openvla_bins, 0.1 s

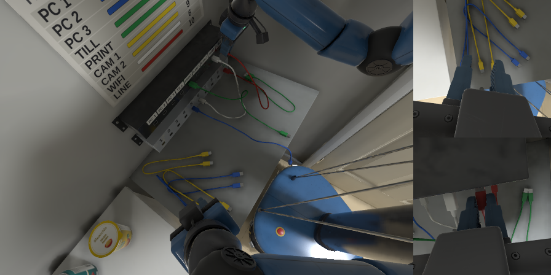R 65 -293 621, -17 23 96, 58 -76 29, 13. L -21 151 386, -18 4 98, 79 -59 17, 28. Base. Camera 1464, -13 -42 -90

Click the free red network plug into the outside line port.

128 128 129 128 128 128 0 128 128 128 128 128 128 75 128 128 128
